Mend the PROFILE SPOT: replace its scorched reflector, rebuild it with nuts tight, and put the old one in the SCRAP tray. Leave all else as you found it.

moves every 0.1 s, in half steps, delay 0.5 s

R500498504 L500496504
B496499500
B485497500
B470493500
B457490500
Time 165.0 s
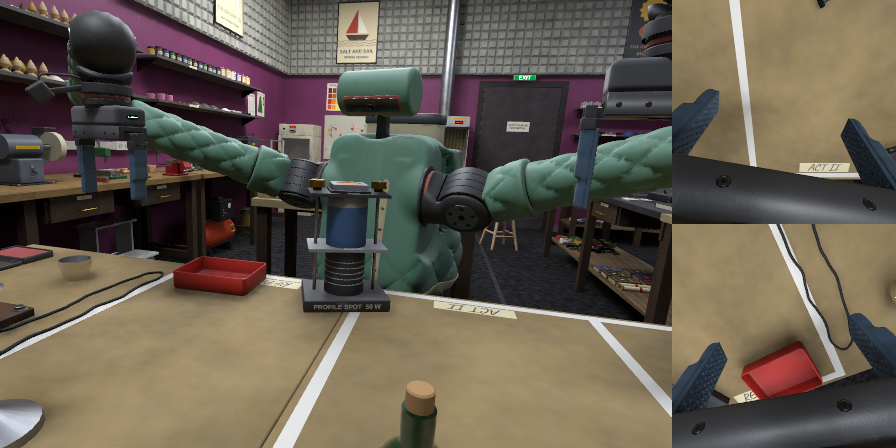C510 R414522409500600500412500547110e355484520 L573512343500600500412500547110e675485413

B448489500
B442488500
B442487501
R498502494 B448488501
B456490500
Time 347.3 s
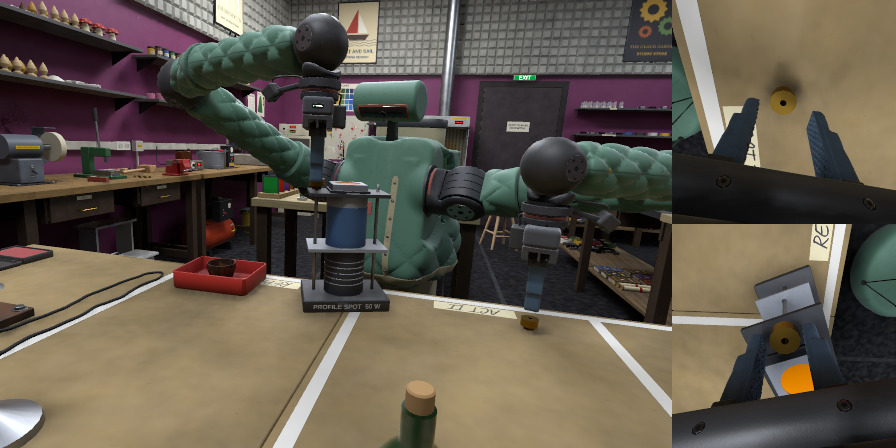C510 R492515426500600500469500595033e403469516 L581559405500600500452500412044e696510456

R498498504500384500500e502544474
R500498502500384500500
R500496502500390500500
R500498504500430500500
R500496504500482500488e506504492
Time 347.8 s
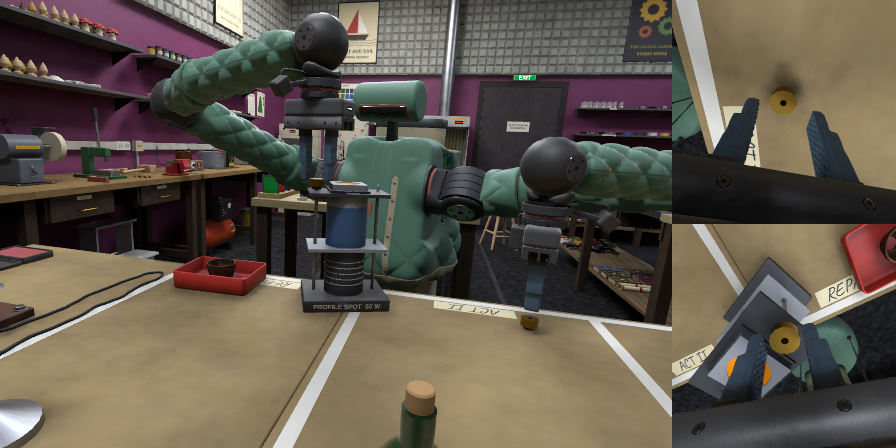C510 R492515426500600500404500529033e400481511 L581559405500600500452500412044e696510456

R500496504500544500500
R500496504500590500500
R498498502500612500500e510468507
R498498502500616500500
R498498502500616500493
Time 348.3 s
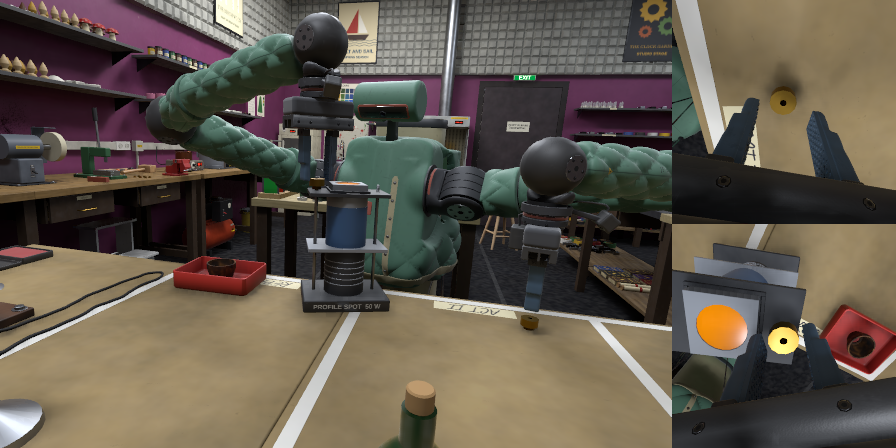C510 R492515426500600500414500450033e400487508 L581559405500600500452500412044e696510456

R498498502500616500504e514466507
R500498502500618502500
R500498502500616502500e515460509
R500498502500614500500
R500498502498618500500e519458511
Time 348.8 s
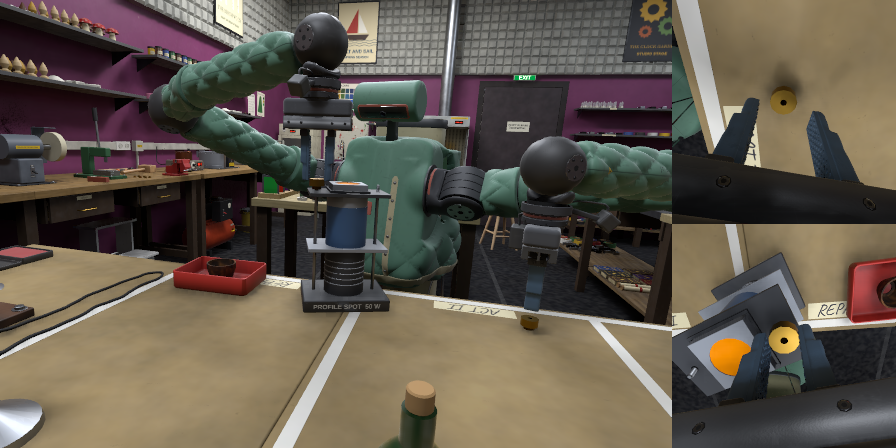C510 R492515426500600500405500530026e401479511 L581559405500600500452500412044e696510456

R500498502500616500500
R500498502500616500500e523458510
R500498502500614500500
R500498502500618502500e529454510
R500498502500618502500
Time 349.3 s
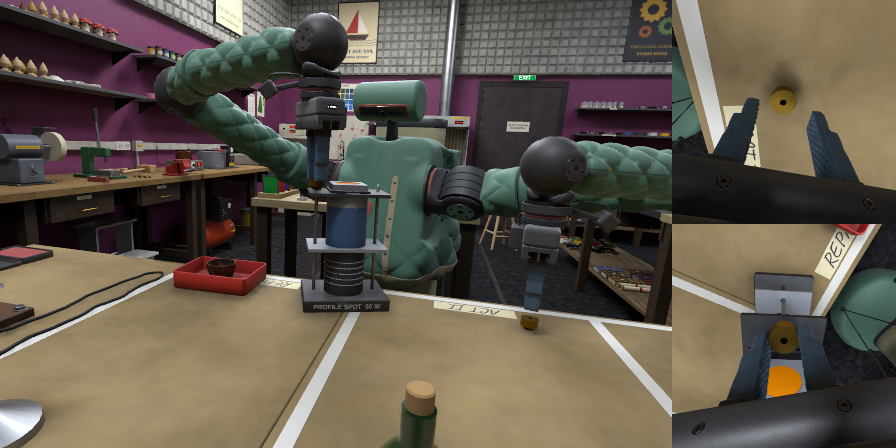C510 R492515426500600500491500600026e404467516 L581559405500600500452500412044e696510456

R500498502498618502500e535450512
R500496502498614500500
R498496502498614500500e541452513
R498496502500616500500
R500496502500618500500e553448511
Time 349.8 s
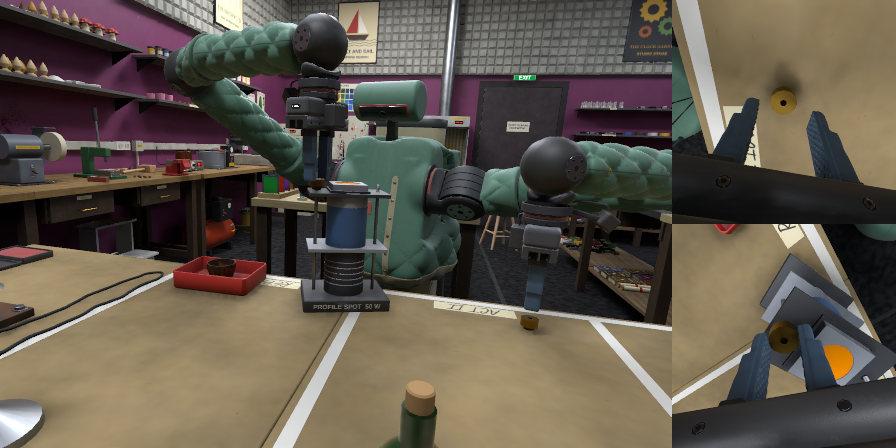C510 R492515426500600501576499565026e409454522 L581559405500600500452500412044e696510456

R500496502500614502500
R500496502500618502500
R500496502500618502500e567448510
R500496502500614500500
R500496502500616500500
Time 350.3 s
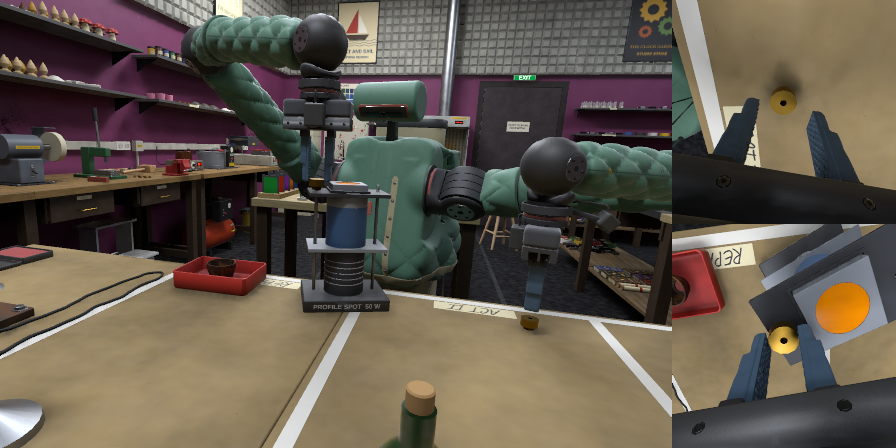C510 R492515426501600500594499466026e419439528 L581559405500600500452500412044e696510456

R498496502500610500500
R498496502500572502500
hold
hold
hold
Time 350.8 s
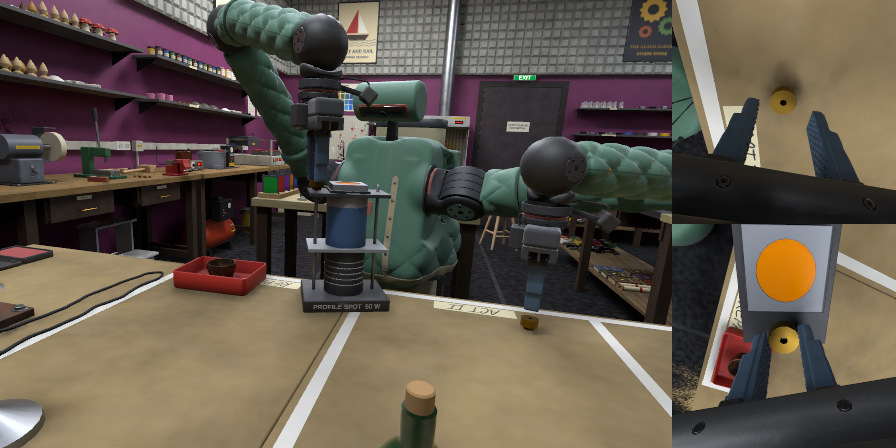C510 R492515426501600500506500400026e434425534 L581559405500600500452500412044e696510456

R498498504500500500500
hold
hold
hold
R500498504500500500500
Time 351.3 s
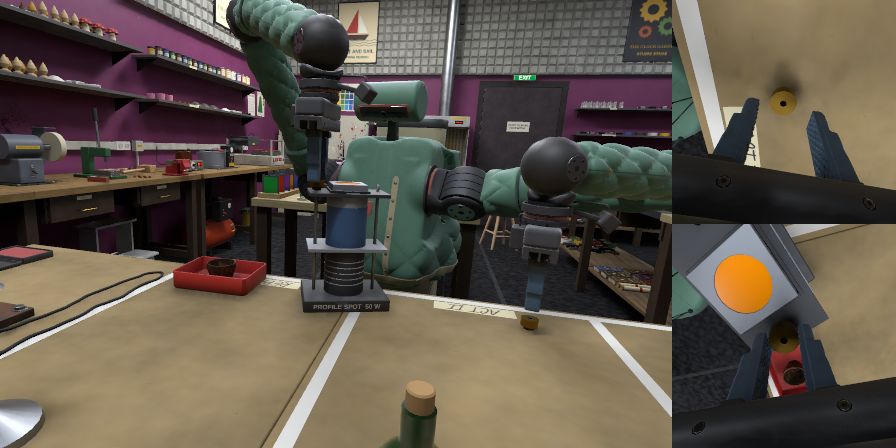C510 R492515426500600500474500403026e441421536 L581559405500600500452500412044e696509456

hold
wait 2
R498496504500492500510
R498496502500452500507
R498496502500408500500
R498498502500388500500
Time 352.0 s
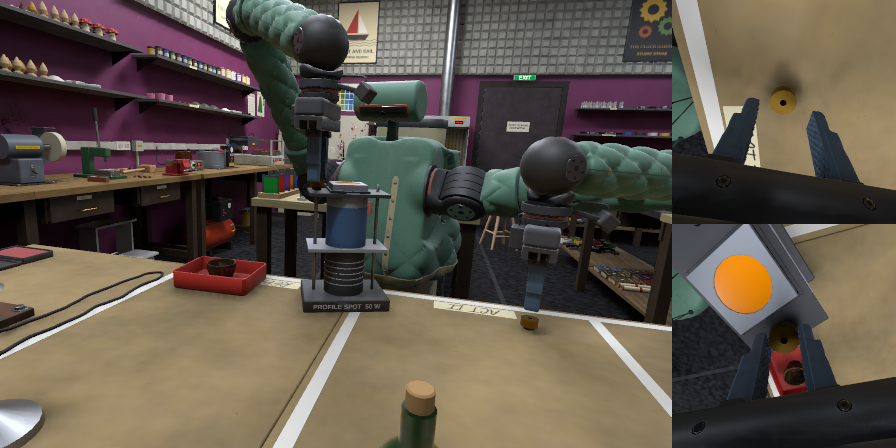C510 R492515426500600500473500404026e441421536 L581559405500600500452500412044e696509456

R498498502500384498500e438562462
R502498504500386498500
R502496504500386500500
R500496504500384500500
R500498502500386500500e460562463
R498498502500388500500
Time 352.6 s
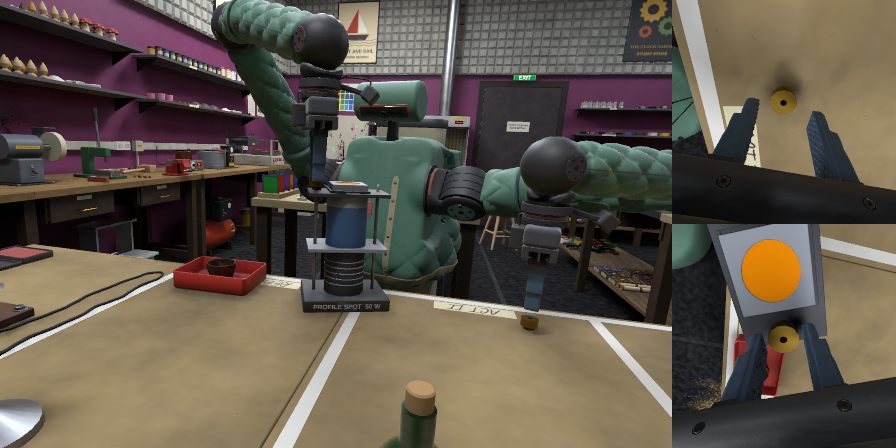C510 R492515426500600500547500412033e427431532 L581559405500600500452500412044e696509456

R500498504500384500500e470560466
R500498504500386498500
R500498504500386498500e474560466
R498498502500386500500
R500498502498384500500e482556467
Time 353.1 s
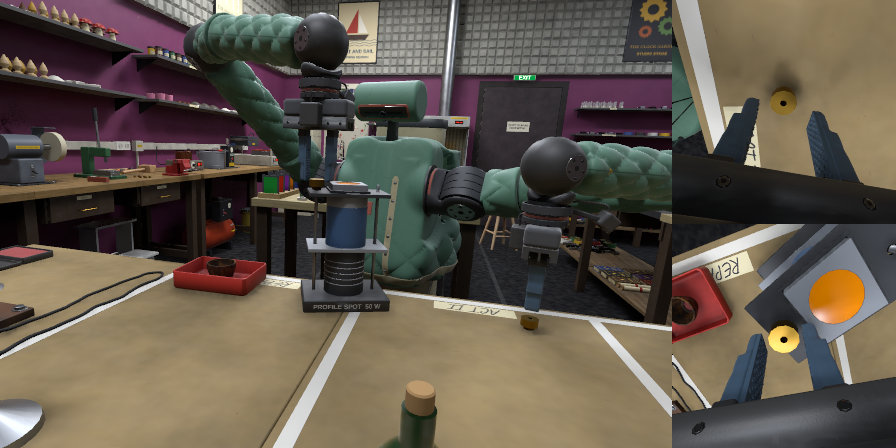C510 R492515426500600500600500498033e414446525 L581559405500600500452500412044e696509456

R500498504500386500500
R500496504500384500500e488554469
R500498504500384500500
R500496502500384500500e492552471
R498498504500384500500
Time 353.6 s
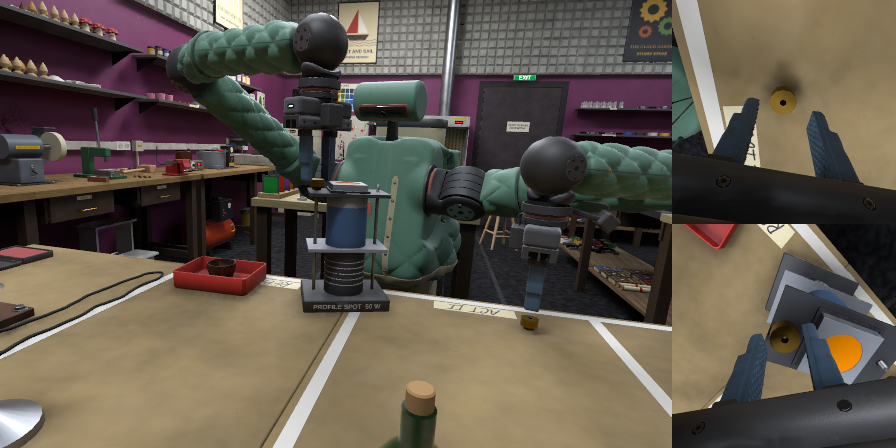C510 R492515426500600500552500585033e406460519 L581559405500600500452500412044e696509456

R500496504500386500500e496550472
R500498504500384500500
R500498502500386500500e500544474
R500498502500386500500
R500496502500390500467
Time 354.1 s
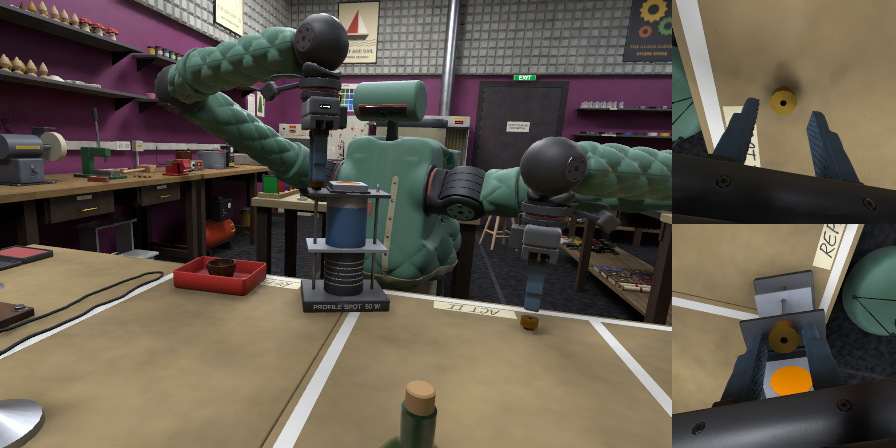C510 R492515426500600500461500592033e402472514 L581559405500600500452500412044e696510456

R500498504500432500500
R498498504500474500500
hold
hold
hold
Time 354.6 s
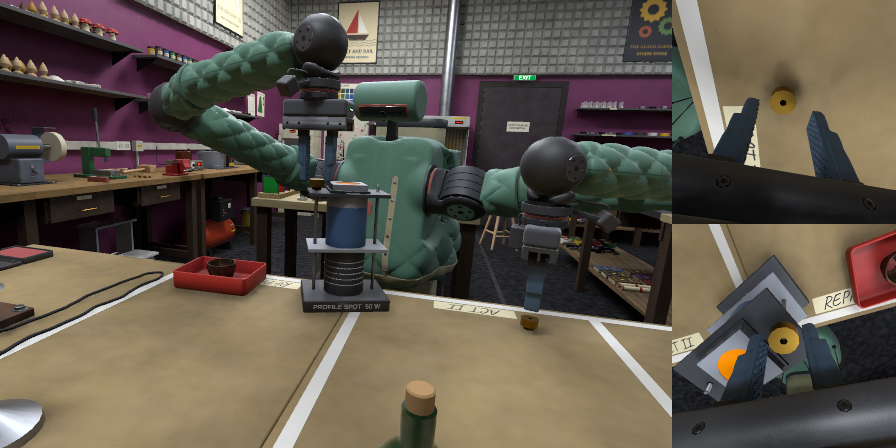C510 R492515426500600500400500502033e400483510 L581559405500600500452500412044e696509456

R498498504500546500500e510484499
R498498504500590500500
R498498504500610500500
R498498504500610500500e514464507
R500498504500612500500
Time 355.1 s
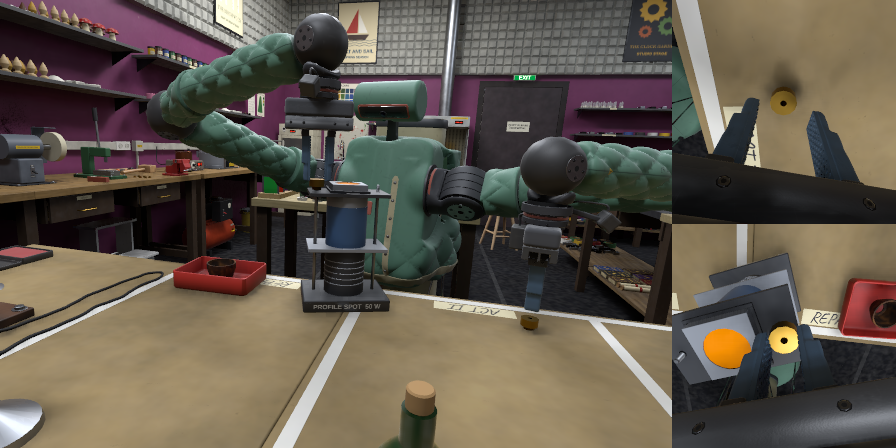C510 R492515426500600500400500491024e400485509 L581559405500600500452500412044e696509456

R500498504500614500500
R500496502500610500500e518464507
R500496502500610500500
R500496502500612500500e522458507
R500496502500612500500
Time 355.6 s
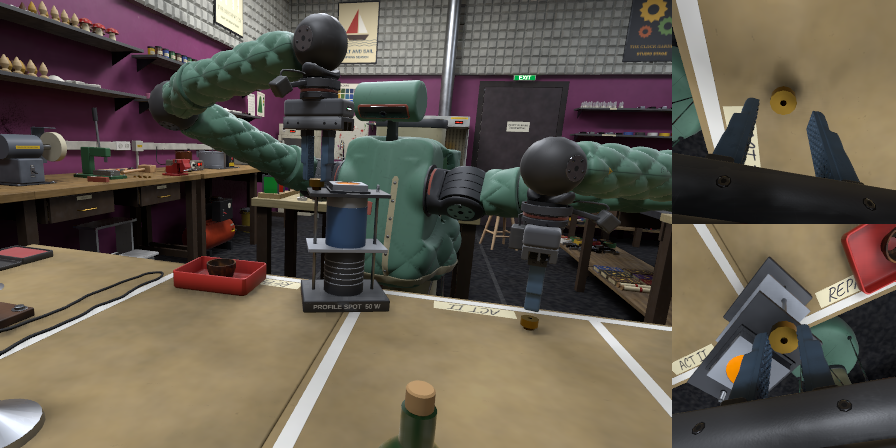C510 R492515426500600500424500565024e401475513 L581559405500600500452500412044e696509456

R500496502500610500500e526458508
R500496502500608500500
R500496502500608500500
R500496502500604500500e530458508
R500496502500584500500
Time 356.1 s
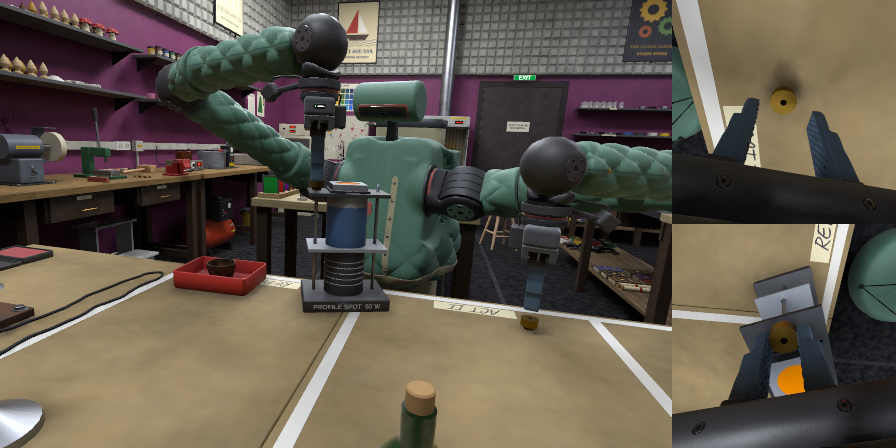C510 R492515426500600500524500597024e404464518 L581559405500600500452500412044e696509456

R498496502500560502500
R498496502500550502500
R498496502500546500500
R498496502498546500500
R498496502498546502500e524480500
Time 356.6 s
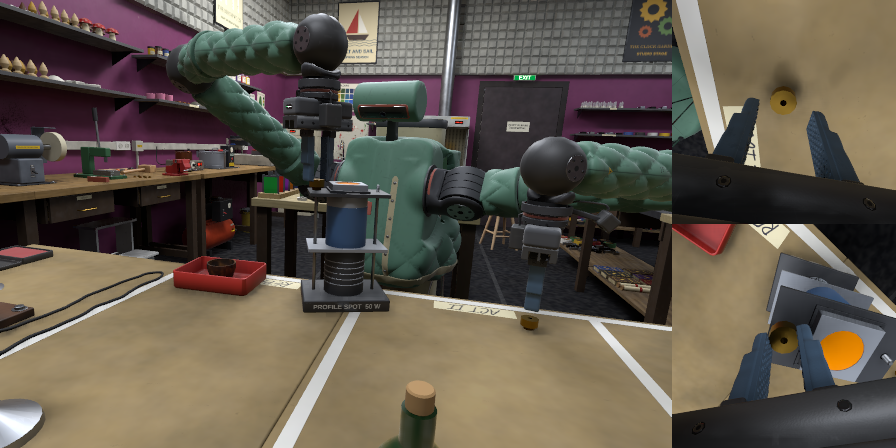C510 R492515426500600500592499540024e410452523 L581559405500600500452500412044e696510456

R498496502500546502500
R498496502500546500500
R498496502500546500500
R498496502498546500500
R498496502498546502500e526480498
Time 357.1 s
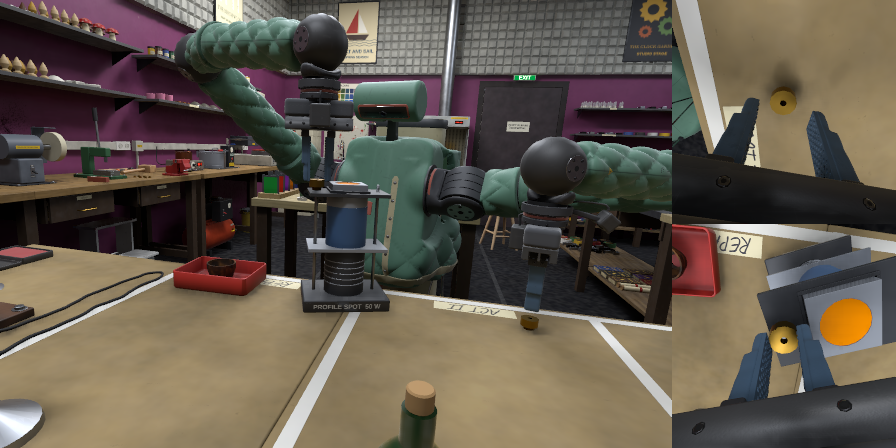C510 R492515426500600500600500497024e413447525 L581559405500600500452500412044e696510456

R498496502500546502500
R498496502500546500500
R498496502500544500500
R498496502500546502500e530480496
R498496502500546502500
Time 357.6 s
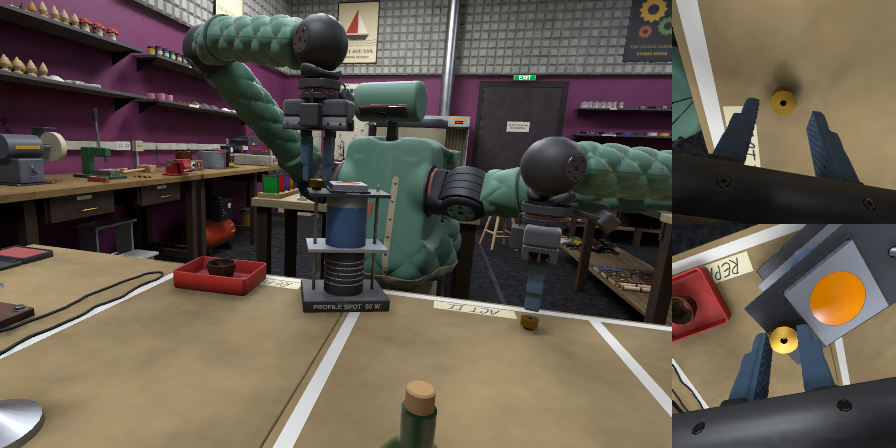C510 R492515426501600500592500460024e418441528 L581559405500600500452500412044e696510456

R498496502500546500500
R498496502500544500500
R498496502500534502500
R498496502500524502500
R500498504500496500500
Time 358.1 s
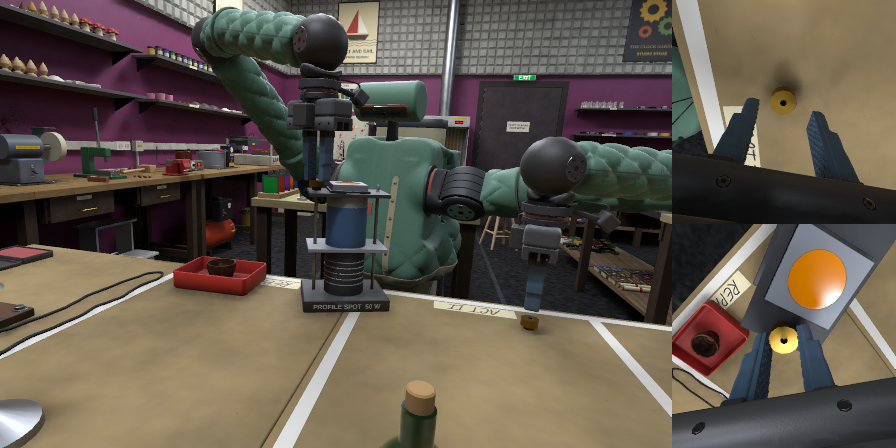C510 R493515426500600500567500426024e423435530 L581559405500600500452500412044e696509456

hold
hold
hold
hold
R500498504500500500518 L500514504
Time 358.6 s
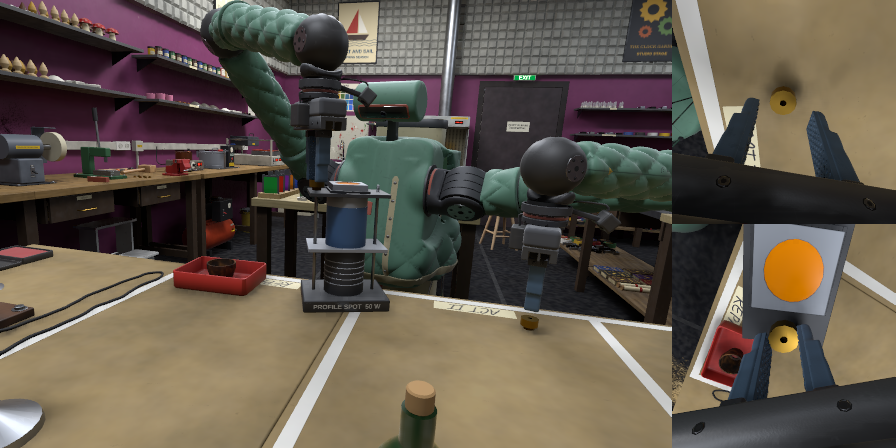C510 R492515426500600500546500411025e426432531 L581559405500600500452500412044e696509456

L500532504
L500534504
L500526502
L500512502
R498496502 L500502504
hold
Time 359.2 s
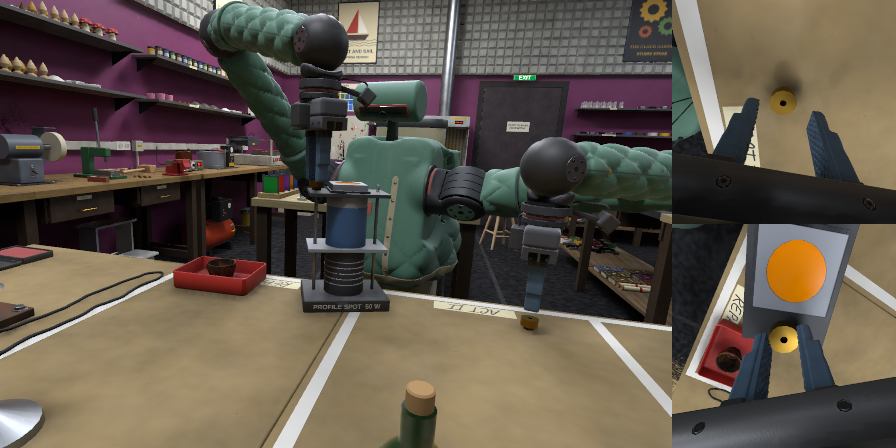C510 R492515426500600500549500413024e425432531 L581561405500600500452500412044e696511456

L500498502500500500476
hold
L500496502
hold
hold
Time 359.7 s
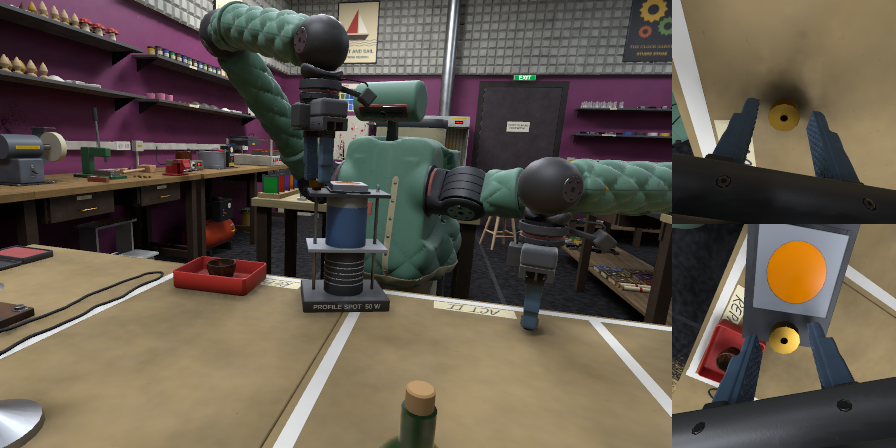C510 R492515426500600500549500413042e425432531 L581566406500600500452500412044e697512456

L500496502498500500493
hold
L500496502500500500504
hold
hold
L498496504
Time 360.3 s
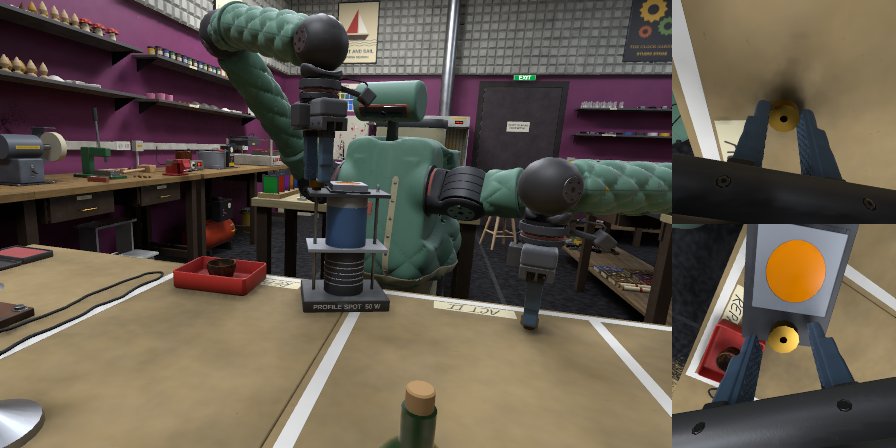C510 R492515426500600500549500413042e425432531 L582566405500600500452500412025e697512456

hold
hold
hold
R498478504500502500500 L496478504
R494458506500504500500 L490456505
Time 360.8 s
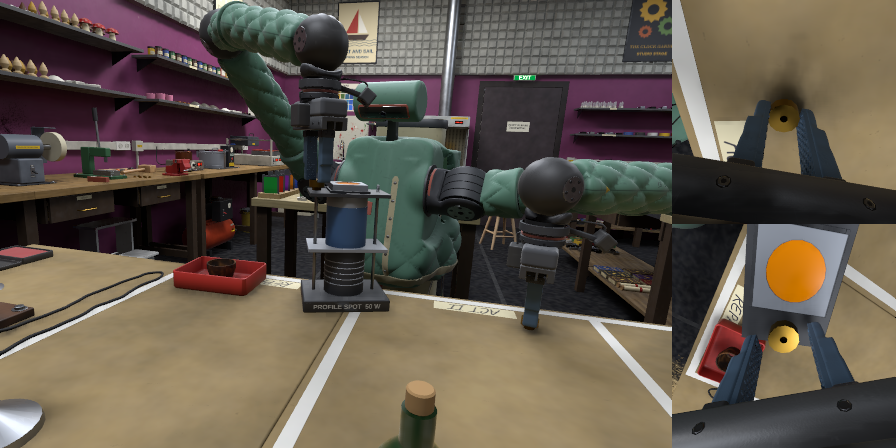C510 R492515426500600500549500413042e425432531 L581566405500600500452500412025e697512456

R477440513498516500500 L471434514e477462482
R457436517498528500538 L453422521
R436438522500540498500 L436412528
R428452525500546498500 L430416530
R424464525500548500500e496480538 L426422531e442434466
R428470525500548500500e496484534 L424424533e438432468
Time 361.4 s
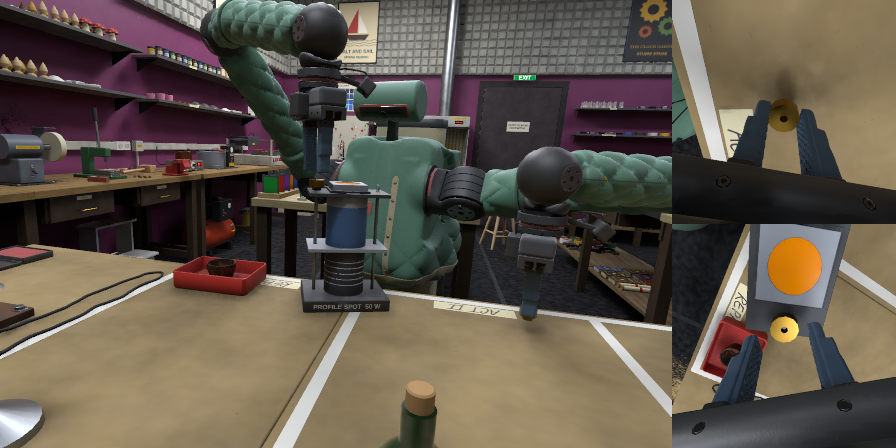C510 R489506427500600500542500409042e425430534 L578557407500600500452500412025e695509455

R434478524500544500500e481502523 L424424533e434432470
R445484520500538500500e467518510 L422428533e432436472
R457490515502528502500e474516500 L418428535e426434473
R471494512500518502500 L418430535e425438475
R488496507500510500500 L418432535e421440477
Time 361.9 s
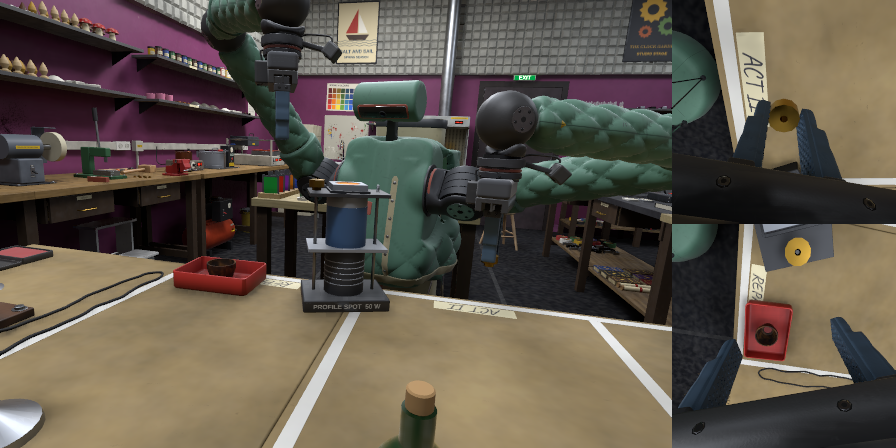C510 R473497432501600500506500400080e422424548 L561538413500600500452500412025e682492447

R498496506 L420436535e421442481
L417440537e417442483
L424450533e423452485
L434462530e433464488
L450478523e449476489
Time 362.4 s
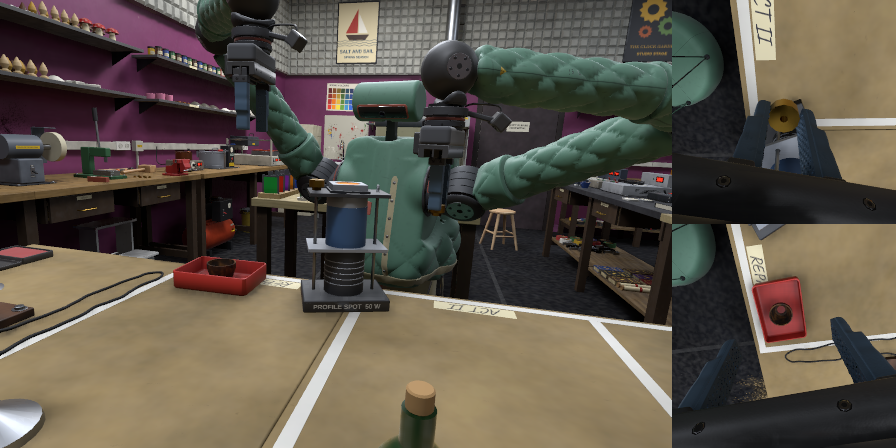C510 R463495435501600500483500402080e416426553 L540521421500600500452500412025e664474441

L469494516
L488508507
L498510504
hold
hold
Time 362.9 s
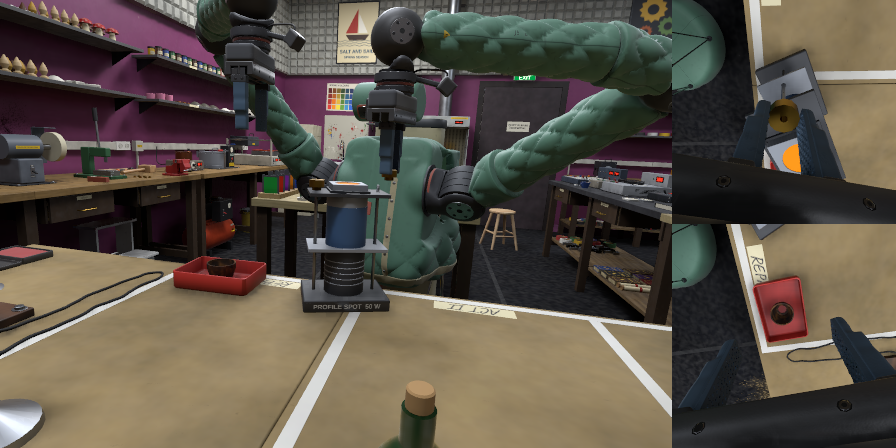C510 R463495435501600500482500402080e417425553 L521510429500600500452500412025e646462439

L498496504
hold
hold
hold
L498498502
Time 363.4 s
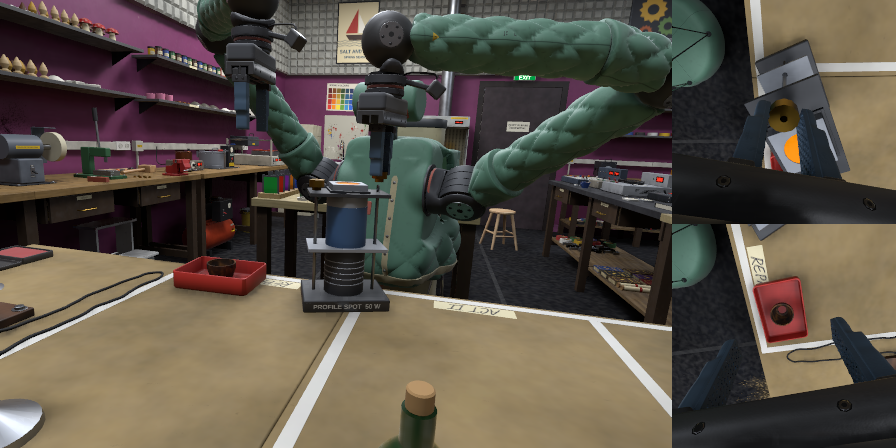C510 R463495435501600500483500402080e417425553 L520512429500600500452500412025e645462438

hold
L498498502
L500500502
L500504504
L500506504
L498506504
L498506502
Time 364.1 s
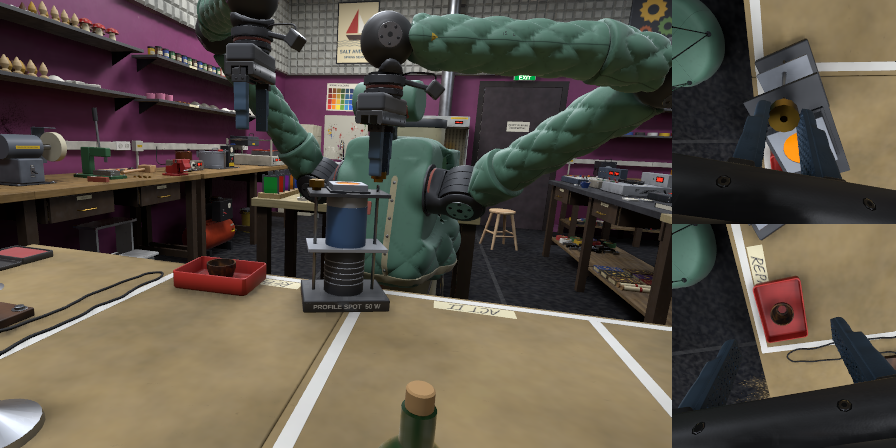C510 R463495435501600500483500402080e417425553 L519512429500600500452500412025e645462438

L500508502
L500506502
hold
hold
L498498502500546500500
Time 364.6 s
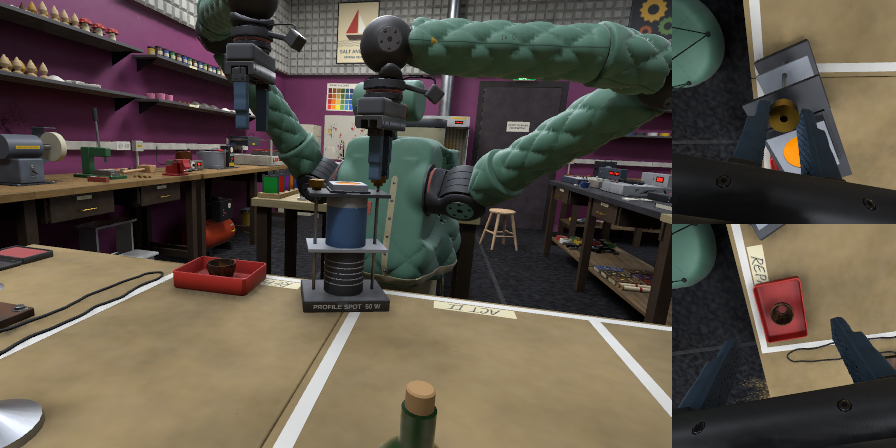C510 R463495435501600500483500402080e417425553 L519514429500600500452500412025e645462438

L498498502500592500500e491532477
L500498502500612500500
L500498502500614502500e493538478
L500498502500614500504
L500498502498616500500e489536477
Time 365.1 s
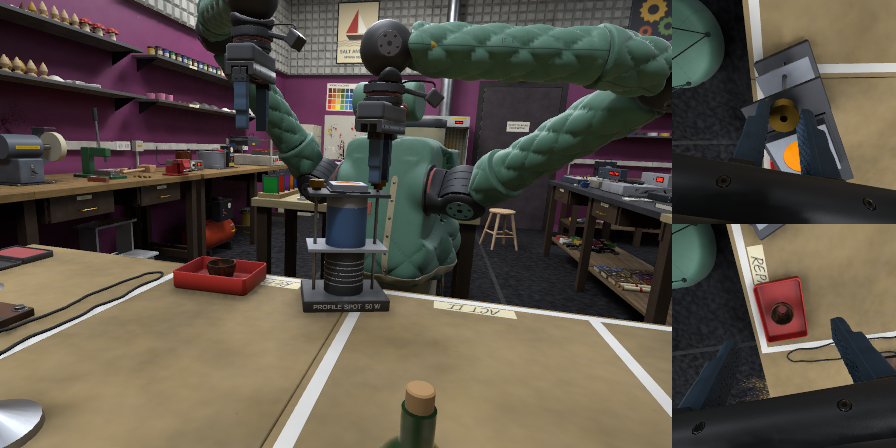C510 R463495435501600500483500402080e417425553 L519515429500600500442500419025e645464436

L500498502500614500500
L500498502500616500500e489536477
L500498502500616500500
L498498502500614500500e489532481
L500498502500612500500
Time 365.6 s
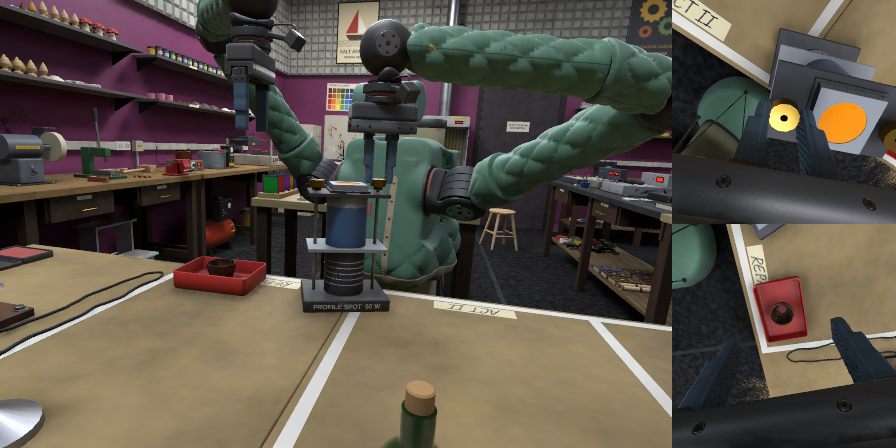C510 R463495435501600500483500402080e417425553 L519515429500600500402500518024e644473432

L500498502500614502500e489536481
L500498502500616502500
L500498502500614500500e487532483
L500498502500616500500
L498498502500616500500e487530485
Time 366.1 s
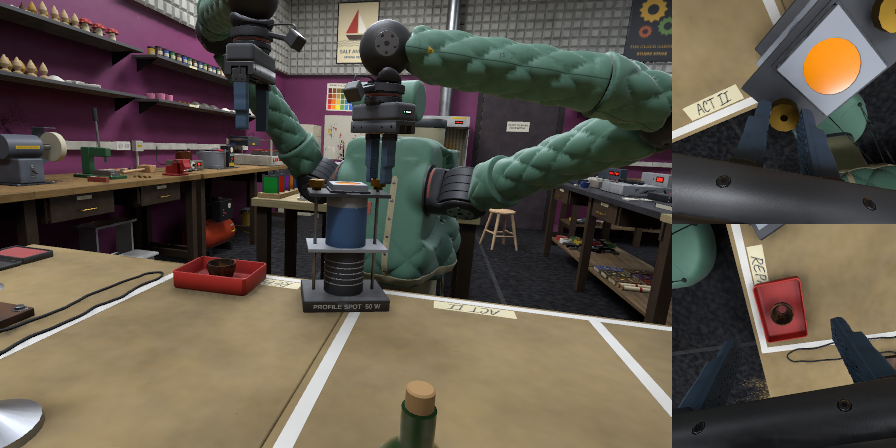C510 R463495435501600500483500402080e417425553 L519515429500600500456500590024e643481427

L500498502500614500500
L500498502500614500500
L500498502500614500500e487532485
L500498502500614500500
L500498502500612500500e487530487
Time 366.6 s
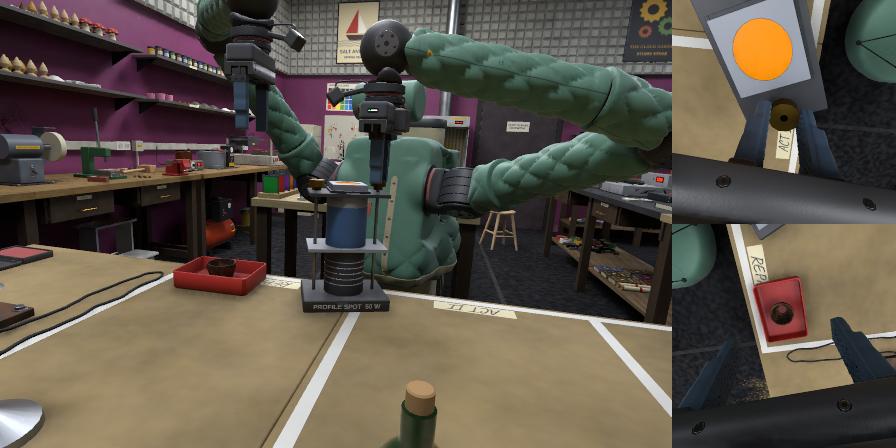C510 R463495435501600500483500402080e417425553 L519515429500600500556500583024e641489424

L500498502500614500500
L500498502500612500500e487532487
L500498502500616500500
L500498502500614500500e487532487
L500498502500608500500
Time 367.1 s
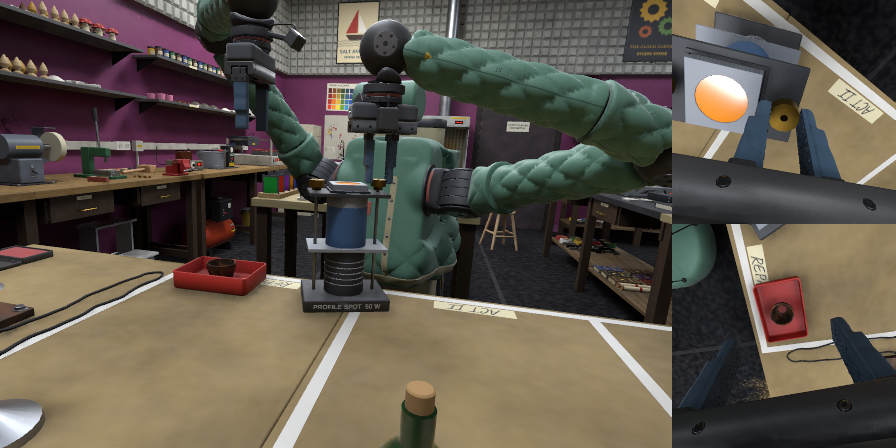C510 R463495435501600500483500402080e417425553 L519515429500600500600500493024e639496421

L500498502500570500500
hold
L500498502500504500500
hold
hold
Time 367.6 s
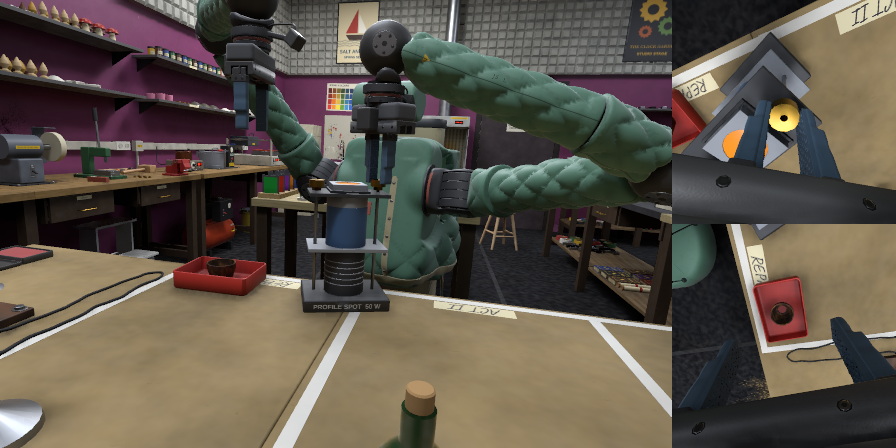C510 R463495435501600500483500402080e417425553 L519515429500600500547500412024e636503418

L500496502500500500500
hold
hold
hold
L500498502498452500510
L500498502498408500509e506484504
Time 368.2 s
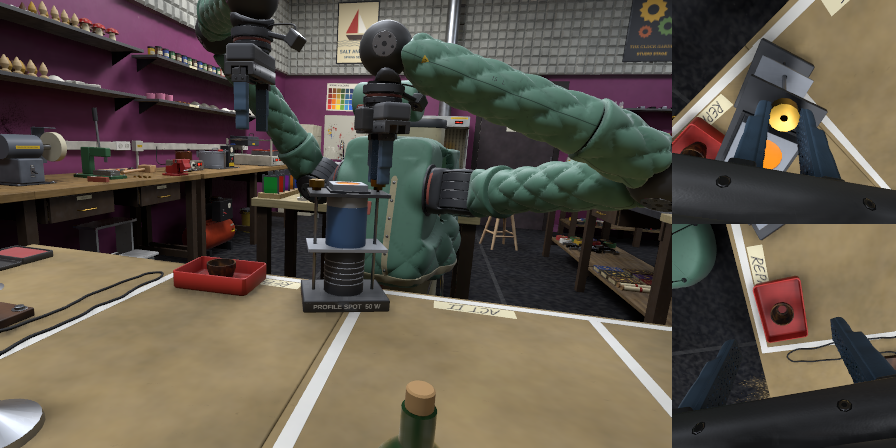C510 R463495435501600500483500402080e417425553 L519515429500600500535500406024e636504418

L500498502500386500500
L500496504500384500500e505474508
L498496504500382500500
L498496504500384500500
L498496504500384500500e504480506
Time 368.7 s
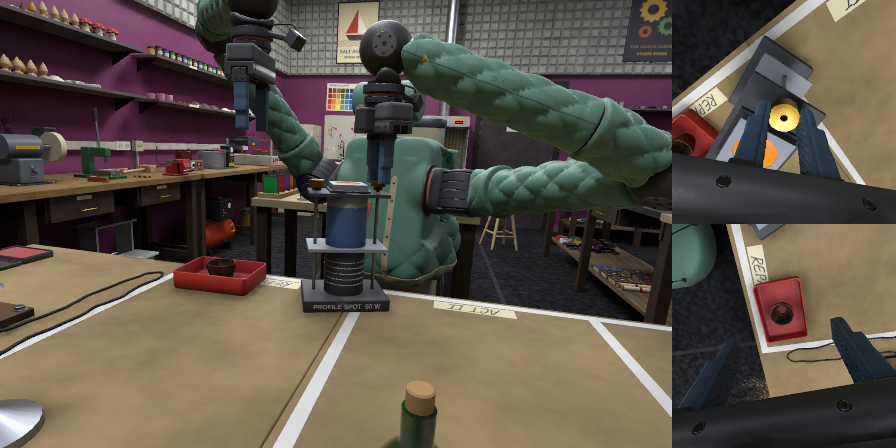C510 R463495435501600500483500402080e417425553 L519515429500600500563500422034e637503418

L500496504498384500500
L500494504498382500500e505472510
L500496504500384500500
L500496502500384500500e503472510
L500498502500386500500
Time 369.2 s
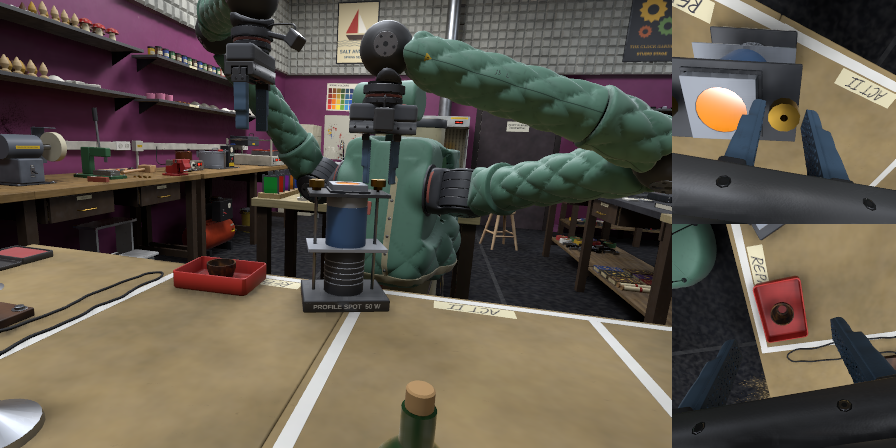C510 R463495435501600500483500402080e416425553 L519515429500600501599500515033e639496421

L498496502500384500500
L500496504500386500500e499478508
L498496504500382500500
L500496504500382500500e501472512
L500496502500384500500
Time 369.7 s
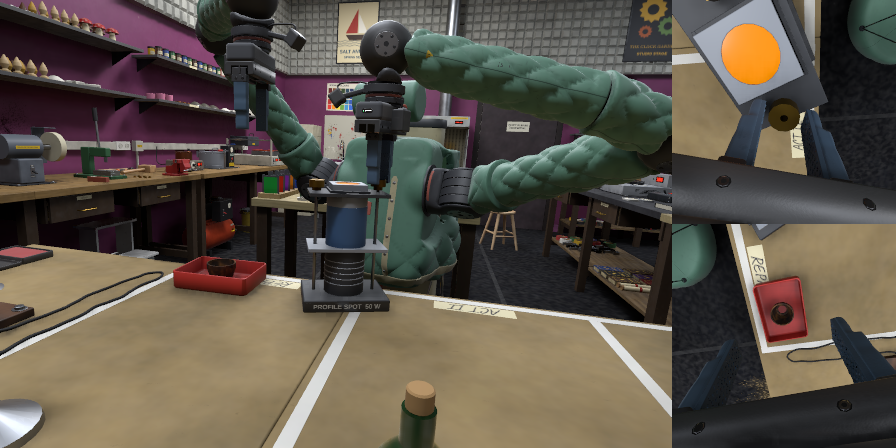C510 R463495435501600500483500402080e417425553 L519515429500600500533500594033e642488424

L500494502500382500500e501472512
L498496504500384500500
L498496504500384500500e497472512
L500498504500386500500
L500496502498382500500e497470514
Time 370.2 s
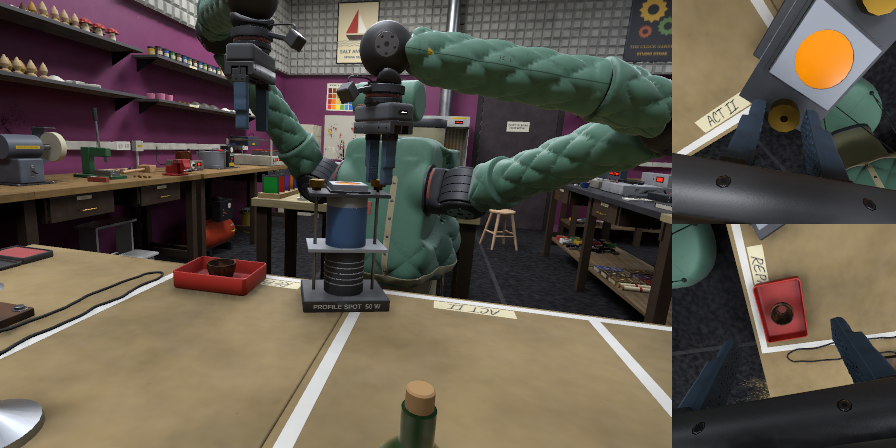C510 R463495435501600500483500402080e417425553 L519515429500600500434500575033e643480428

L500496504500386500500
L498496504500384500500e495466516
L498498504500384500500
L500496504498390500500e493468516
L500496502500426500500
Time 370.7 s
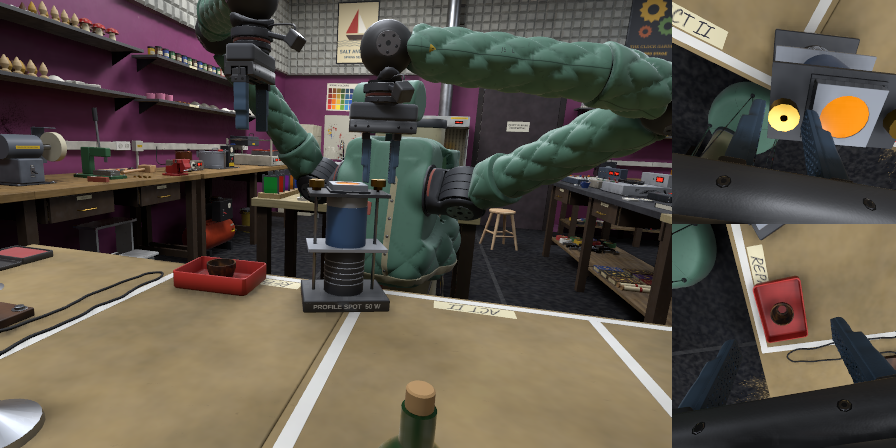C510 R463495435501600500483500402080e417425553 L519515429500600500405500469033e644472432

L500496502500474500488
L500498502500536500500
L500496502500588500500e491530479
L500496502500612500500
L498496504500616500500e490536475
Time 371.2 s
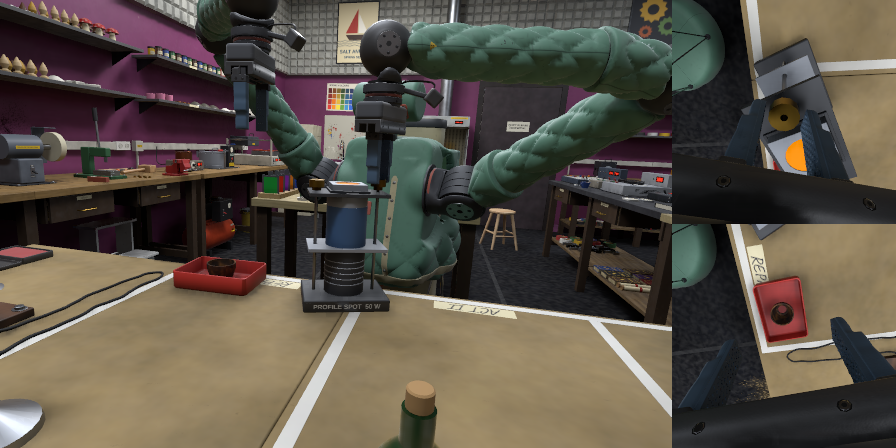C510 R463495435501600500483500402080e417425553 L519515429500600500459500409033e645463437

L498498504500616500495
L498498504500618500500e490538475
L500498504500616500500
L500496504500616500500e491536479
L500498504500616500500
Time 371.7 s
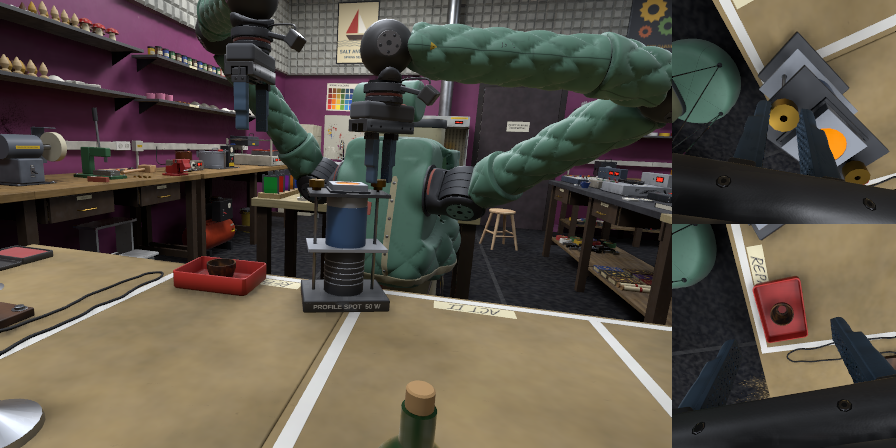C510 R463495435501600500483500402080e417425553 L519515429500600500410500457025e645470433

L500498504500618500500e489536479
L500498504502616500500
L500498504500616500500e489534481
L500498504500614500500
L500496504500616500500e487532483
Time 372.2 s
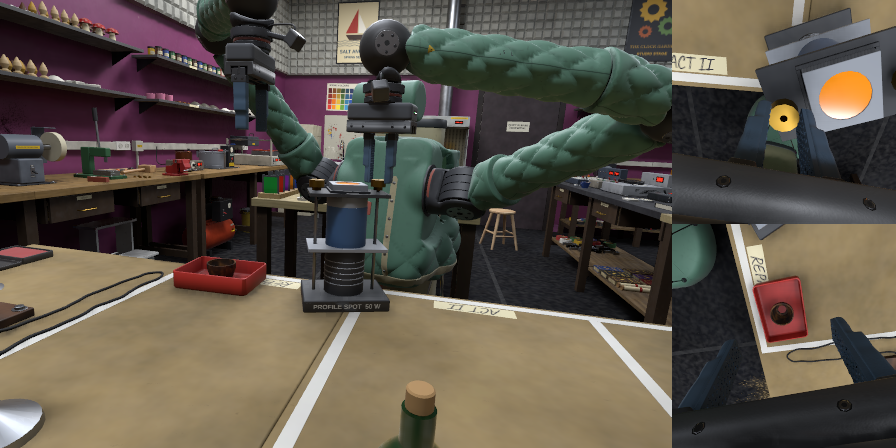C510 R463495435501600500483500402080e417425553 L519515429500600500419500558024e643479429

L502498502500618500500
L500498502500616500500e487532485
L500498502500616498500
L500498502500616500500e485530485
L500498502500616500500
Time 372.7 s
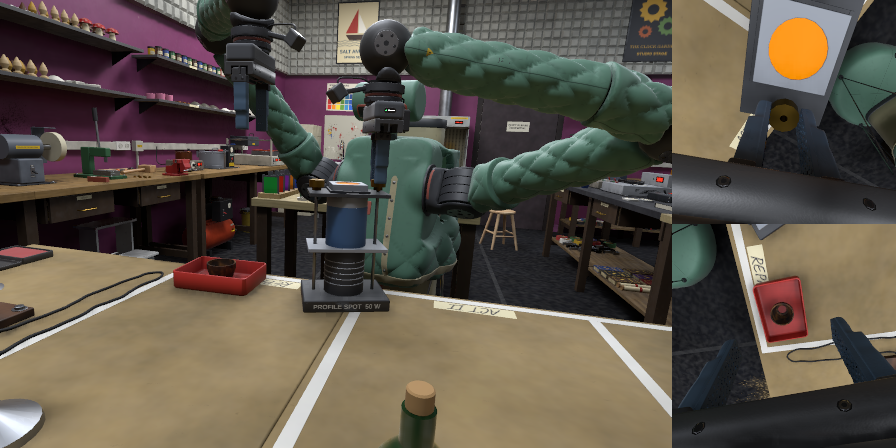C510 R463495435501600500483500402080e417425553 L519515429500600500522500598024e642486425

L500498502500616500500e487534485
L500498500498616500500
L500498500498616500500e485532487
L500498500500616500500
L498498502500618500500e485532487
